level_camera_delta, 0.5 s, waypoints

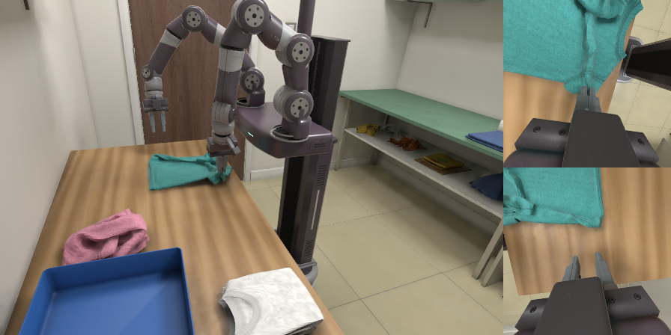R -360 445 1178, 14 93 -35, -93 0 -37, 30. L -80 486 936, -4 98 20, 93 -3 36, 3. Base. Camera 1326, 2 45 89, 100 -5 0

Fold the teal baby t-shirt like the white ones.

R500500500 L485482534484501487497
